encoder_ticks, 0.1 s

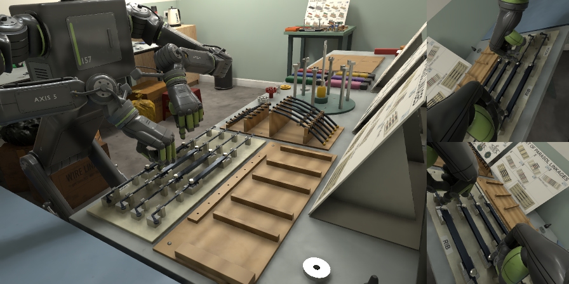R joints 65 55 -81 122 47 -59 44, 438 -140 43, 0 0 -100, 87 50 0, 0, tips 21 44 80, 18 41 122, 6 43 74, -10 40 67, -23 39 60. L joints 55 29 -73 126 34 -86 55, 384 12 55, -2 1 -100, -87 50 2, 0, tips 21 -44 80, 18 -47 124, 6 -43 74, -10 -40 66, -22 -39 60. Torso joints 366. Base. Camera 934 -618 420, -52 74 -43, 83 56 -6
2790,2670,1122,3437,2583,1378,2550,0,21,44,80,18,41,122,6,43,74,-10,40,67,-23,39,60,2679,2382,1219,3482,2440,1070,2678,0,21,-44,80,18,-47,124,6,-43,74,-10,-40,66,-22,-39,60,366,0,0,2048

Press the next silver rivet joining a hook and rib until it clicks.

2796,2678,1125,3459,2598,1353,2554,0,21,44,81,16,54,126,6,43,75,-10,40,67,-23,39,60,2669,2383,1212,3477,2427,1080,2677,0,21,-44,81,17,-48,125,6,-43,74,-10,-40,67,-23,-39,60,365,0,0,2048
